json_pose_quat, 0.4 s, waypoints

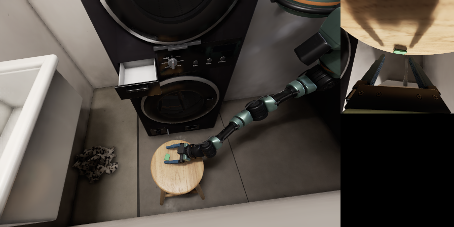R 792 161 488, 80 -18 -57, 22 98 0, 70. Camera 738 425 1338, 1 -52 -85, -99 11 -8
{"arm": {"position": [0.792, 0.161, 0.488], "rotation": [0.460, 0.096, 0.881, -0.051], "gripper": 0.070}}

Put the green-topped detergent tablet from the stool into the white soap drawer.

{"arm": {"position": [0.794, 0.166, 0.470], "rotation": [0.460, 0.099, 0.881, -0.052]}}
